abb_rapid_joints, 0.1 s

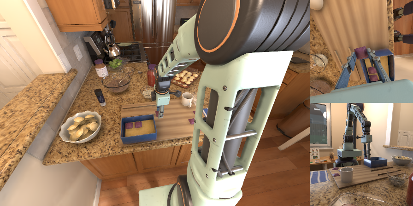R joints 6 13 10 120 -4 39 95, 461 19 1039, 14 1 -99, -99 -2 -14, 42. Torso joints 411. Base. Camera 2 122 1552, 72 -12 -68, -16 -99 0
MoveAbsJ [6.3,12.7,9.9,120.4,-3.6,38.9,94.8], vmax, fine, tool0;
g_MoveTo 41.7;
Set_torso [411.0];
Set_base [0.0,0.0,0.0];

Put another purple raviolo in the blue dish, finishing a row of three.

MoveAbsJ [0.6,7.3,11.3,125.4,-5.5,36.4,104.1], vmax, fine, tool0;
g_MoveTo 39.9;
Set_base [0.0,-0.2,0.0];
